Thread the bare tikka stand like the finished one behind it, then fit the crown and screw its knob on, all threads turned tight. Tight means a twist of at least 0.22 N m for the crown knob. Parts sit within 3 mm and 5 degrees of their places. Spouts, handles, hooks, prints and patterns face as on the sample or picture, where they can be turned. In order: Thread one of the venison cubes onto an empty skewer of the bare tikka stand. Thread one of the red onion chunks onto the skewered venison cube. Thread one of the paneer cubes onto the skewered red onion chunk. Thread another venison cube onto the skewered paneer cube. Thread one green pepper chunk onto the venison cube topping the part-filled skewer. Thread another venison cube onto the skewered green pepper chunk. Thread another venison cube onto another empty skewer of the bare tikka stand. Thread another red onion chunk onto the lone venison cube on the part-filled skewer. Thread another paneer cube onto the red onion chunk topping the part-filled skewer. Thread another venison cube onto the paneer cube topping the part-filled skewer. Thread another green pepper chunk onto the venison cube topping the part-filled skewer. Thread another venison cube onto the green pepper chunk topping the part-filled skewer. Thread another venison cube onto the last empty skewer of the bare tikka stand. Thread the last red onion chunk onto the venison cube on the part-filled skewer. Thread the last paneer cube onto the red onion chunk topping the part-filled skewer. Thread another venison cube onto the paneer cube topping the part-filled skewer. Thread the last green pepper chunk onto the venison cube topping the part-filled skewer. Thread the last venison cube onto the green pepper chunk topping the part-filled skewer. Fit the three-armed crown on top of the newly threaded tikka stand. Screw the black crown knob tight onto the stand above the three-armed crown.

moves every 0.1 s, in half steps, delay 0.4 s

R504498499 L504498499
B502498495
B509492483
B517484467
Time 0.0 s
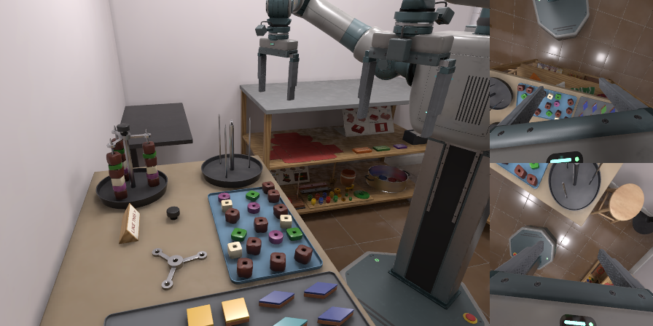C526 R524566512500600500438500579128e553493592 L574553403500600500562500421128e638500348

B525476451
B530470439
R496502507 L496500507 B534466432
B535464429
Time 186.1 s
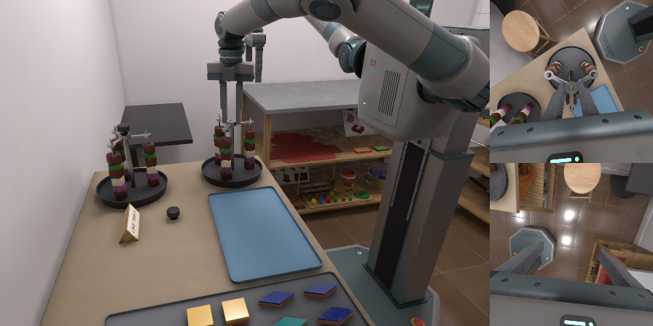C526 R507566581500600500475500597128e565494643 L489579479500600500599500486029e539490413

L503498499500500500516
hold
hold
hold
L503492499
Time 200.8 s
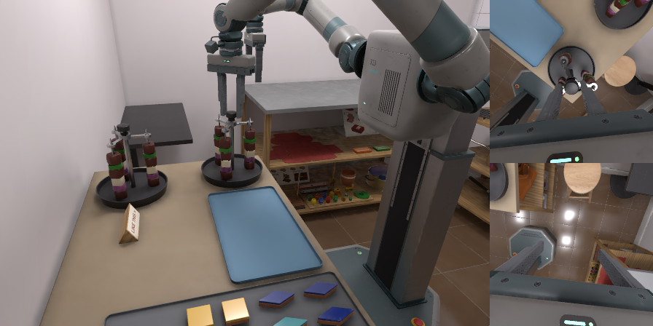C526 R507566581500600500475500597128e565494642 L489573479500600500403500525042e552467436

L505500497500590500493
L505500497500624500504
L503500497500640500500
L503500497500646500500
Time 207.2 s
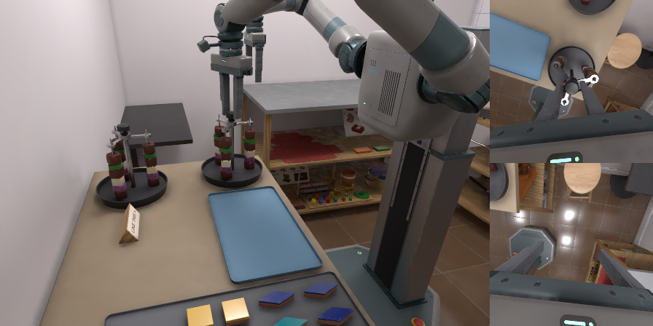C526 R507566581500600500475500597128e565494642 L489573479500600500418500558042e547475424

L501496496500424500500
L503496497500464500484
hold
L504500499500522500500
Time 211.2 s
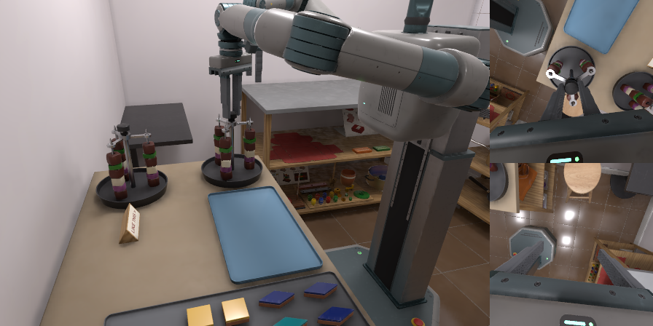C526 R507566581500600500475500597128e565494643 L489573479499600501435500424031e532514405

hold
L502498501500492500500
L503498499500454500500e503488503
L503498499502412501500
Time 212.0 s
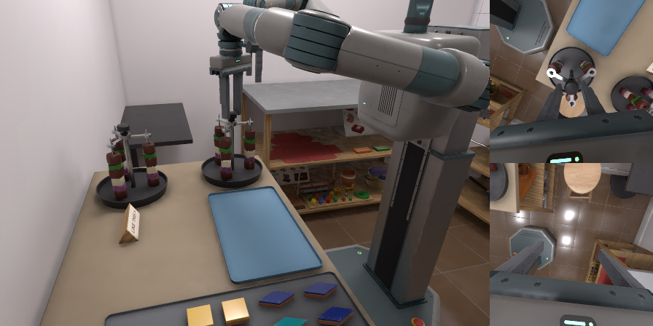C526 R507566581500600500475500597128e565494643 L489573479500600500451500413042e533512406

L503498499500358500500
L503498499502358501500
L503498497502358501500e508470509
L503498497502358501500
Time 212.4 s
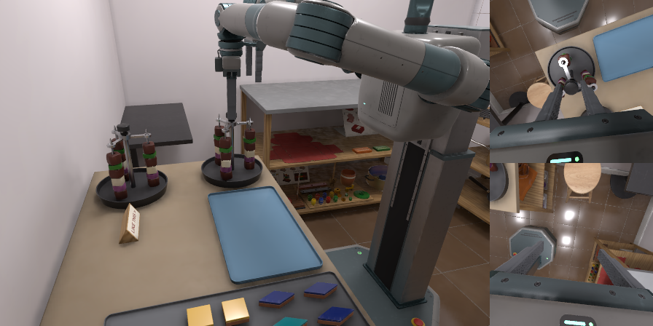C526 R507566581500600500475500597128e565494643 L489573479500600500526500404042e534507406

L503496499500358500500
L504498499500358500500
L503498499500358500500
L503498499502358501500e510466514
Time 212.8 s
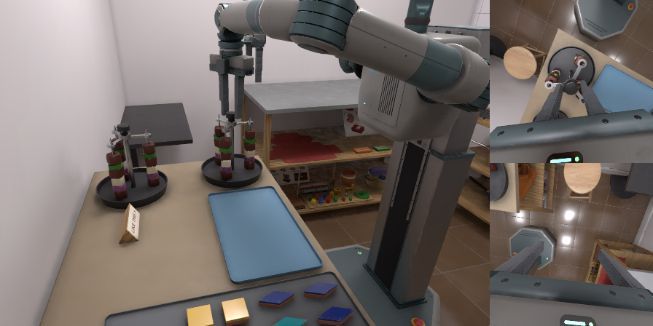C526 R507566581500600500475500597128e565494643 L489573479499600500588501452042e535502407

L503498499502356501500
L503498499502356501500
L504498499500358500500
L503498499500358500500e515460524
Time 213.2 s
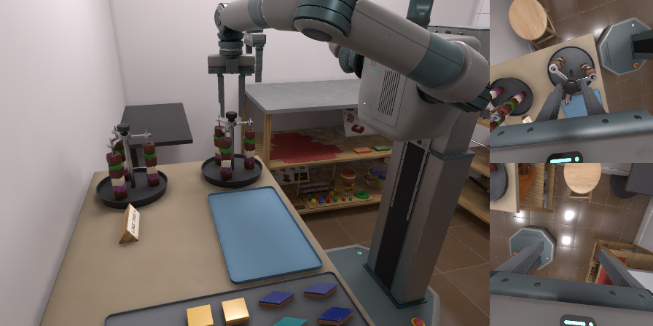C526 R507566581500600500475500597128e565494643 L489573479500600500595500530042e537497409

L503496499500358500500
L503496497500358500500
L503496497502358501500
L503498499501358503500
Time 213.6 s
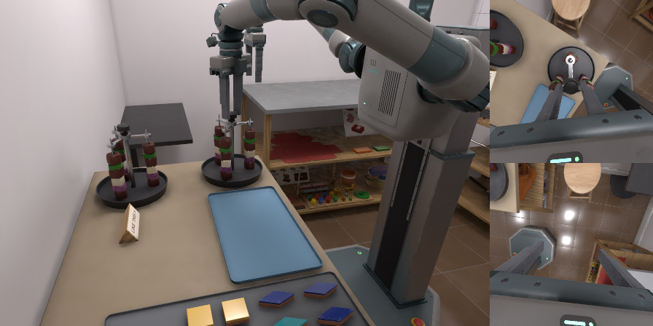C526 R507566581500600500475500597128e565494643 L489573479500600500544500590042e539491412

L503498499500358500500e518456540
L503498499500358500500
L503498499500358500500
L503498499500364500500
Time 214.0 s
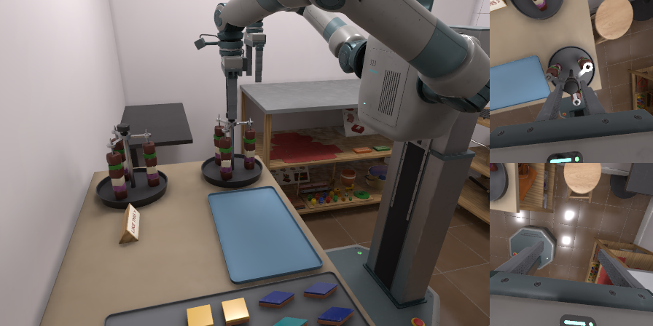C526 R507566581500600500475500597128e565494643 L489573479500600500466500594042e542484415

L503496497500402500500
L503496497500446500483
hold
L503500499500502500500
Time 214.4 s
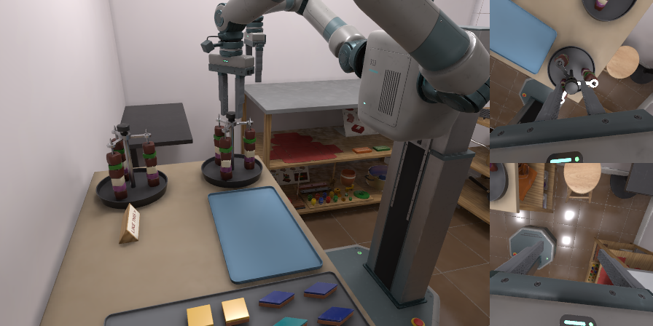C526 R507566581500600500475500597128e565494643 L489573479500600500409500541042e546476422

L505500497500542500500
L505500497500586500500
L505500497500620500500
L505500497500634500500
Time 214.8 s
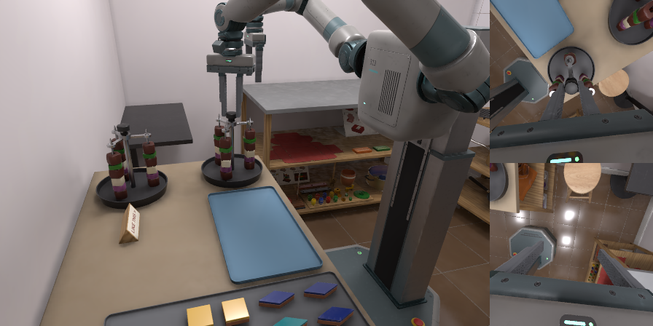C526 R507566581500600500475500597128e565494643 L489573479499600500402499519031e547474425

L505500497500638500500
L505500497500640500500e475550468
L505500497500640500500
L505500497500640500500
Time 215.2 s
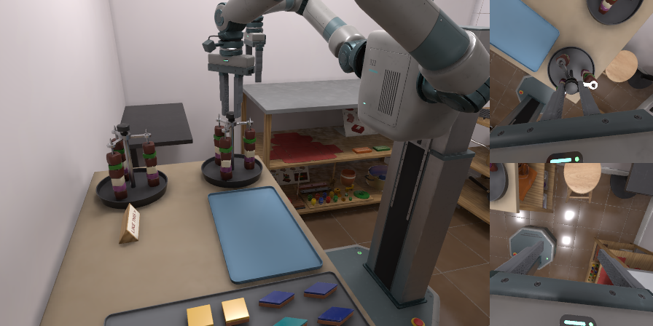C526 R507566581500600500475500597128e565494643 L488573479499600500426499567031e545479419

L505500497498640499500
L505500497498640499500
L505500497498640499500e479546487
L505500497498640499500
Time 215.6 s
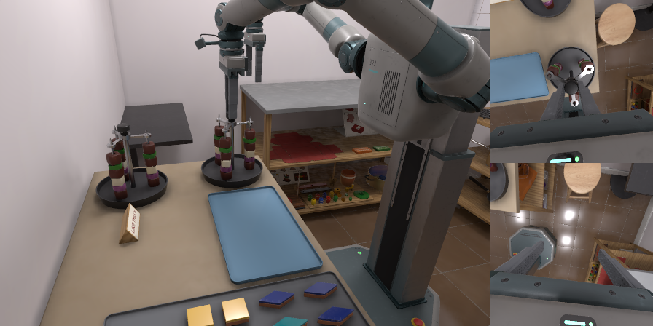C526 R507566581500600500475500597128e565494643 L488573479499600500495500600031e541486414

L505500497498640499500
L505500497498642499500
L505500497500642500500e484540492
L505500497500640500500
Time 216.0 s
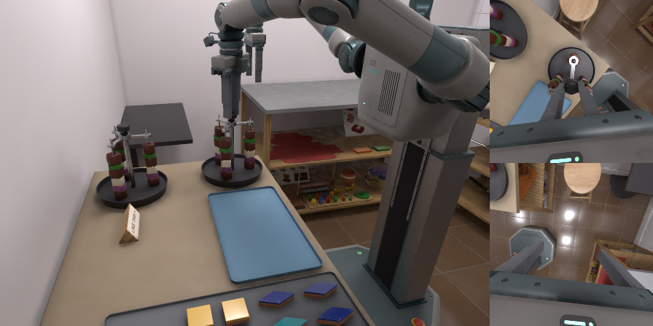C526 R507566581500600500475500597128e565494643 L488573479499600500567500575031e538493410

L505500497500640500500
L505500497500640500500
L505500497500640500500
L505500497500640500500e488534498
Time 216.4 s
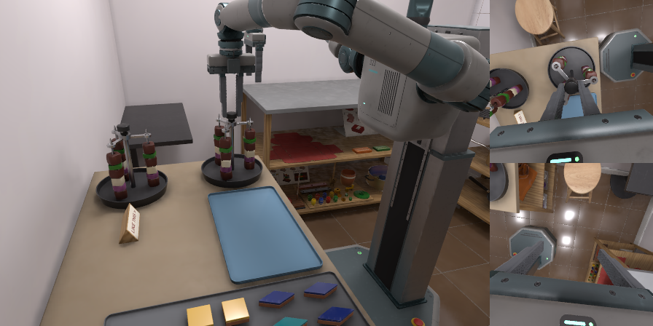C526 R507566581500600500475500597128e565494643 L489573479499600500600501505031e536499408

L505500497500640500500
L503500497500634500500
L503498497500598500500
hold
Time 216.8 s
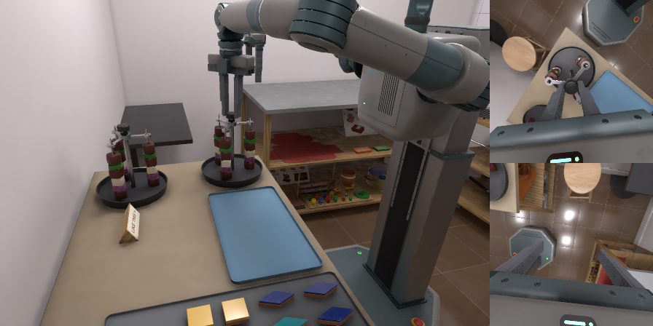C526 R507566581500600500475500597128e565494643 L489573479500600500575501433031e534505406

hold
hold
hold
L505500497
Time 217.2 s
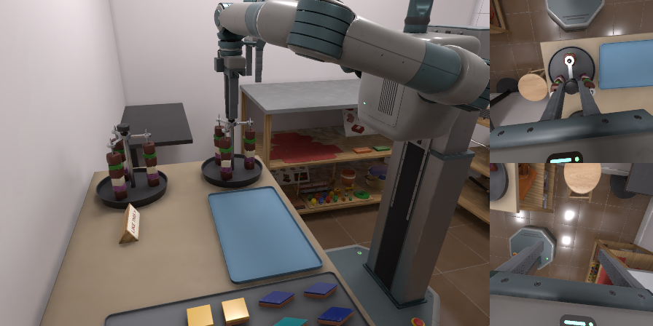C526 R507566581500600500475500597128e565494643 L489573479500600501525501403031e533508406

L505500497500512500500
L505500497500530500500
L505500497498538499500
L503500497498530499500
hold
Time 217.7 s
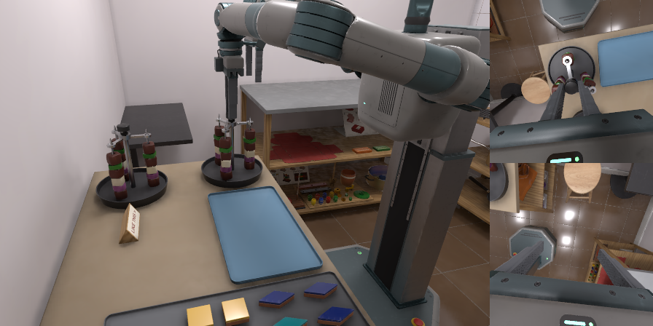C526 R507566581500600500475500597128e565494643 L489573479500600501522501402031e533508406

hold
hold
hold
L503500497500504500521
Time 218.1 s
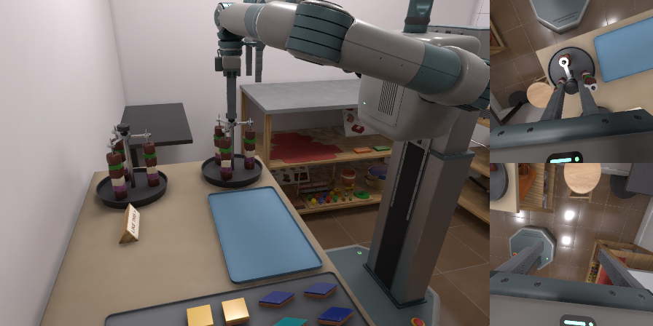C526 R507566581500600500475500597128e565494643 L489573479500600500507500400031e533509406

hold
hold
hold
L502484501499500502500
L502462501
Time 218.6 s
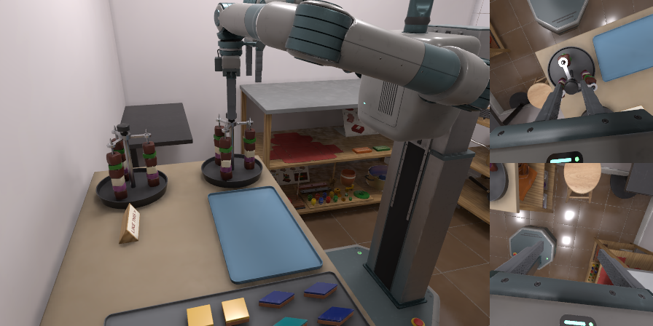C526 R507566581500600500475500597128e565494643 L489573479500600500505500400052e533510406

L503428499499500502540
L504398499500500500540
L504386499500500500540e519438519
L505394497500500500535
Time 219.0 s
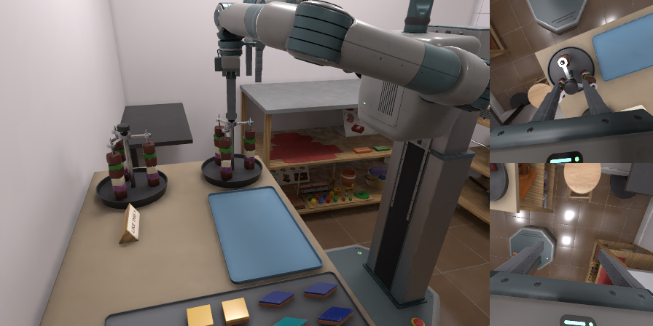C526 R507566581500600500475500597128e565494643 L489572479500600500505500400052e533509406

L505420497
L504454499
hold
L503494499
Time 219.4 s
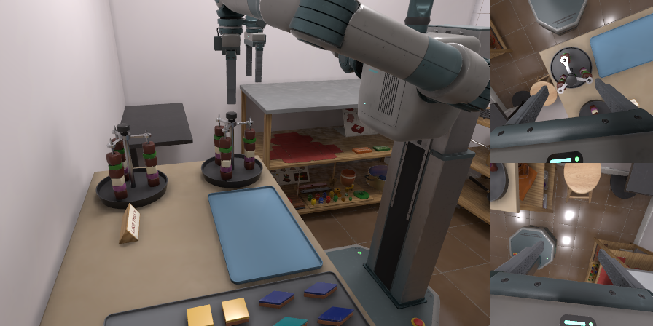C526 R507566581500600500475500597128e565494643 L489555479499600500505500400127e536499408

hold
hold
hold
hold
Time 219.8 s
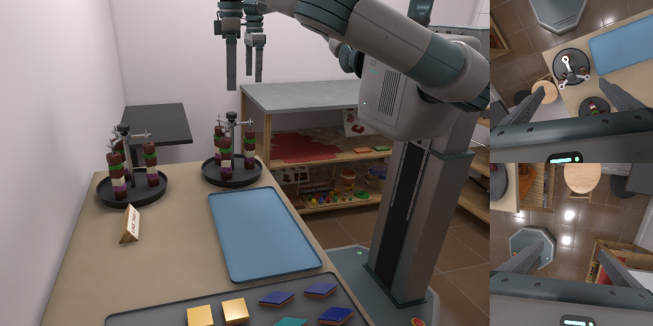C526 R507566581500600500475500597128e565494643 L489550479500600500504500400127e537497410

hold
hold
hold
hold
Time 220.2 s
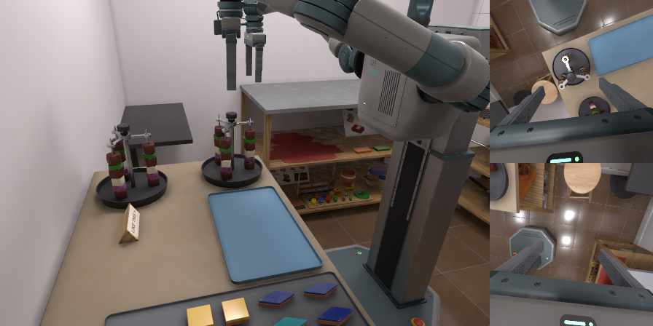C526 R507566581500600500475500597128e565494643 L489549479500600500504500400127e537496410

hold
hold
hold
hold
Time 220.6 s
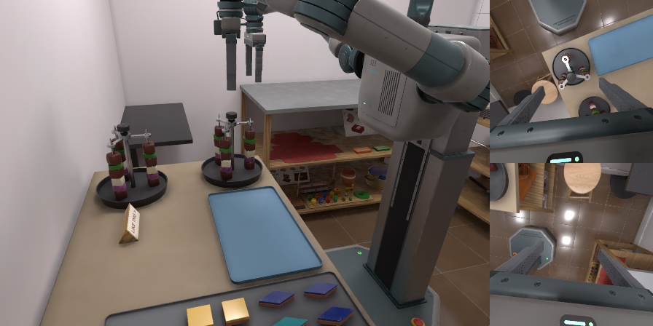C526 R507566581500600500475500597128e565494643 L489550479500600500504500400127e537496410

done
